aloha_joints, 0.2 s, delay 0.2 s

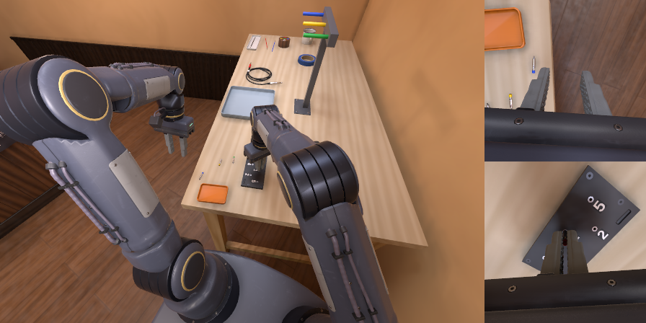R joints -58 68 -32 64 16 68 158, 470 158 37, -1 0 -100, -82 58 0, 5. L joints 8 13 -16 95 -19 81 -9, 347 405 132, -26 -4 -96, -14 99 0, 36. Torso joints 420. Camera 41 33 627, 56 26 -79, 41 -91 0
[0.144, 0.220, -0.278, 1.657, -0.333, 1.405, -0.156, 0.32, -1.004, 1.181, -0.558, 1.113, 0.271, 1.179, 2.756, 0.04, 0.420]

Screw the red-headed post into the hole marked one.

[0.144, 0.220, -0.278, 1.657, -0.333, 1.405, -0.156, 0.32, -1.013, 1.189, -0.577, 1.111, 0.293, 1.182, 2.850, 0.14, 0.420]
